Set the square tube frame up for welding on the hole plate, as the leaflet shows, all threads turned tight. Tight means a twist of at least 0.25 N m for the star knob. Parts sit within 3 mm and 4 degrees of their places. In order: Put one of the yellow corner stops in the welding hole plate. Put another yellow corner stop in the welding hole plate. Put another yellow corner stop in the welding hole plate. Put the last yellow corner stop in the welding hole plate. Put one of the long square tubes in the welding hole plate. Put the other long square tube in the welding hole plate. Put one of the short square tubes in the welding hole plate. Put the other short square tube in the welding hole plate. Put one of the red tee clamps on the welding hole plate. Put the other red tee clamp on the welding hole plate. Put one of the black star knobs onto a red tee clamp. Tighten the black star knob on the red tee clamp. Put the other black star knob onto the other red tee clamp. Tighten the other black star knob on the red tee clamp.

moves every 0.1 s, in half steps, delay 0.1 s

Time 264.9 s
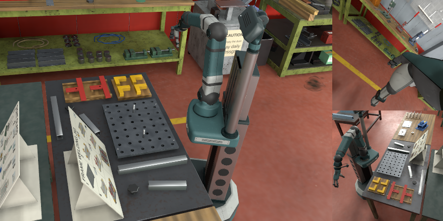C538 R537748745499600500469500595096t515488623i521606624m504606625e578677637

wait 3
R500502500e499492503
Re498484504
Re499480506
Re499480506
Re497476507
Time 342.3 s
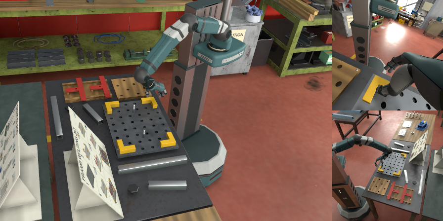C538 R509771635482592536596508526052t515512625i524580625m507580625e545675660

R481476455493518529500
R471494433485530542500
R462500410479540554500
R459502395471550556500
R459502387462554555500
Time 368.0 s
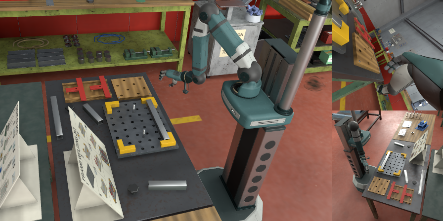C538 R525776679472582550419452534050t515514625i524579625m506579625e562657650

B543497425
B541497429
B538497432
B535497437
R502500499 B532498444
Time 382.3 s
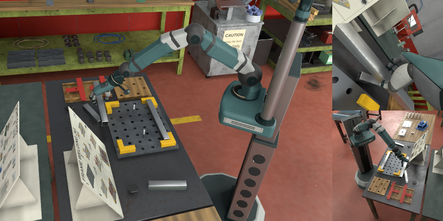C538 R449766599489597522404495471024t515527624i523566625m506566625e557665598

B438501490
B445500491
B452500493
B461500493
B472500494
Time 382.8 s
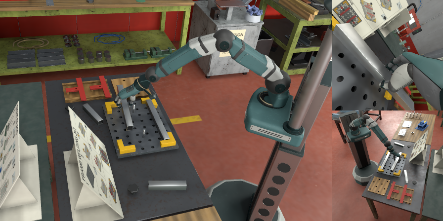C538 R477766595489597523403495475024t515527624i523566625m506566625e583665590

B483500497
hold
hold
hold
hold
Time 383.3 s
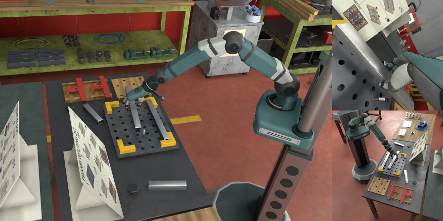C538 R482766594489597523403495476024t515527624i523567625m506566625e587665589

hold
R492502491500498500500
R478512481502496499500
R463524467502492499500
R453530457502492499500
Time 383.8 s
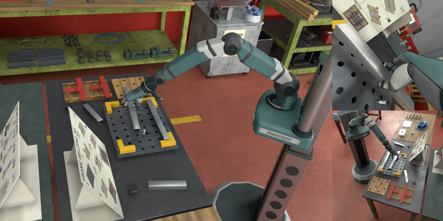C538 R479769592490597523404496473024t515527624i523566625m506566625e584670588

R454528458502492499500
R463522464502494499500
R476514475500496500500
R486506483
R494500492501498502500
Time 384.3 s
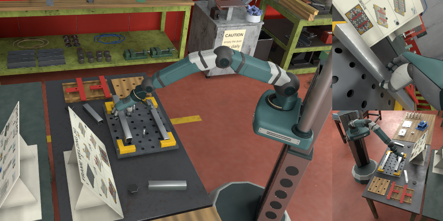C538 R470776583490597523405498468024t515527624i523566625m506566625e579682584

hold
hold
hold
hold
hold
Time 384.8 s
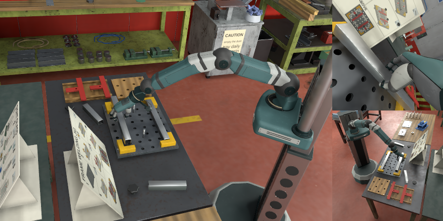C538 R469776582489597524406497467024t515527624i523566625m506566625e579683584

R503494501
hold
Rt500528490i499487496
hold
hold
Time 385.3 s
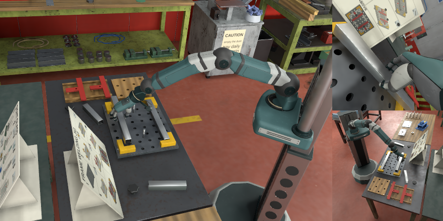C538 R469776582489597524406497467024t514527624i524566625m506566625e579682584

R500506500
R500514500
R502518499
R502512496
R503506493498500501500t503528490
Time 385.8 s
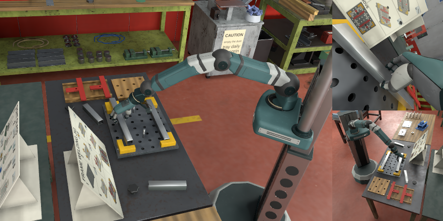C538 R469779582489597523406498467024t513527624i524566625m506567625e578685584

R503502493
R502502496498502497500
R503504498500502493500
R502508499500500493500
R502510499500500493500
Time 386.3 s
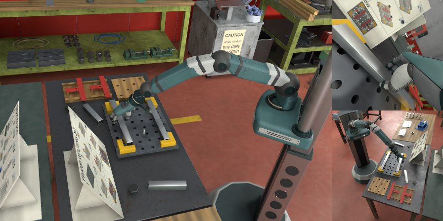C538 R470781581492597523405500468024t513527624i524566625m506567625e577687584

R499512498500500490500
R497510499499502488500
R493508500
R492506498501500497500
R493504497t503528490
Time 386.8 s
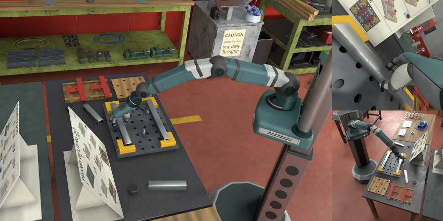C538 R469785581499597522405506469024t514527624i524566625m506567625e576695584

R496502498
R496502498500500500500
hold
R499500498
hold
